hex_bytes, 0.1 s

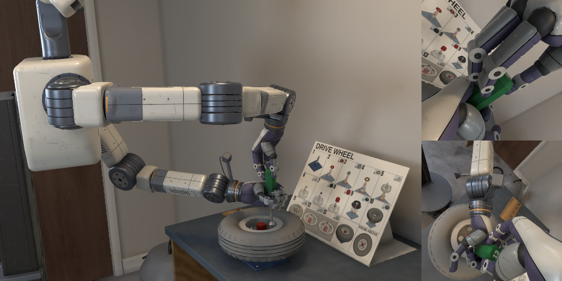R 142 455 1425, 18 94 -28, -52 33 79, 24, tips 16 29 123, 21 67 125, 4 70 125, -13 62 121, -28 64 109. L 172 509 1373, 47 3 -88, -88 -6 -47, 0, tips 10 -18 120, 19 -31 83, 6 -33 82, -9 -30 78, -18 -33 71. Base. Camera 1562, -1 24 97, 100 6 0

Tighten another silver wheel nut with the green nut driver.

7F58008007F88E7A84E767FA7D881A8038138067FF811806800800800800800800800800800800800800FFF800800800800800800800800800800800800800800800800800800
